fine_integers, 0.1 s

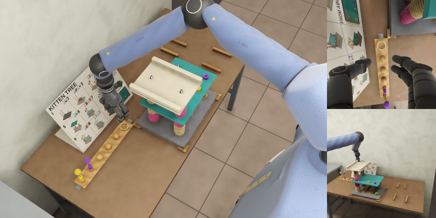R 877 -42 160, -8 0 -100, -100 -4 8, 54, tips 0 -39 177, 15 38 178, -15 38 178. Base. Camera 112 474 1501, 37 -42 -83, -76 -65 -1
87678,-4244,16027,22196,-21405,-873,5405,0,-3894,17683,1517,3763,17815,-1517,3759,17808,0,0,0

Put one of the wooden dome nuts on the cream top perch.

86287,-1429,12486,23981,-19911,-459,5414,0,-3949,17680,1517,3770,17810,-1517,3717,17800,-1,-4,-1
